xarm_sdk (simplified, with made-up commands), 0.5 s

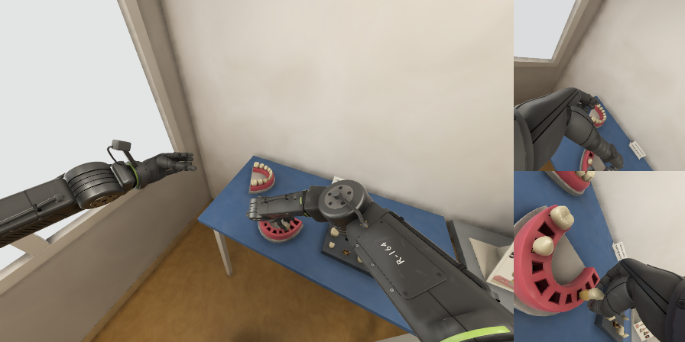R 539 -90 86, -24 -39 -89, 86 -52 0, 10, tips 13 24 105, 13 55 105, 6 38 53, -9 36 47, -18 35 42. L 506 209 430, 37 -89 -26, -85 -44 29, 81, tips 13 10 103, 18 -89 104, 3 -89 105, -11 -90 102, -24 -88 86. Base. Camera 138 7 739, 74 4 -67, 6 -100 0
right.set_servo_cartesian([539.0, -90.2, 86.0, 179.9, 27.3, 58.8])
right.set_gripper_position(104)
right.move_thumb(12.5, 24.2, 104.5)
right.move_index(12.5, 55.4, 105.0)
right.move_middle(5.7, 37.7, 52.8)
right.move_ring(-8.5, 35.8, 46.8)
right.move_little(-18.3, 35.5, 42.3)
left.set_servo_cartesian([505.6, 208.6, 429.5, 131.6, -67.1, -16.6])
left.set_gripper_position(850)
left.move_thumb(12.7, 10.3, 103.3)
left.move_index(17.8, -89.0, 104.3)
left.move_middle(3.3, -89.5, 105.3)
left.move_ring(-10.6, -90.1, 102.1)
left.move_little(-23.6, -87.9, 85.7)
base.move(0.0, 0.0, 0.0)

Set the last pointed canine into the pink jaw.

right.set_servo_cartesian([539.0, -90.2, 63.4, 179.9, 27.1, 58.9])
right.set_gripper_position(0)
right.move_thumb(13.0, 32.8, 102.5)
right.move_index(13.8, 46.8, 102.9)
right.move_middle(5.7, 37.3, 53.0)
right.move_ring(-8.8, 35.1, 47.6)
right.move_little(-17.9, 35.0, 42.6)
left.set_servo_cartesian([505.4, 208.6, 429.6, 131.7, -67.1, -16.6])
base.move(0.0, -0.1, 0.0)
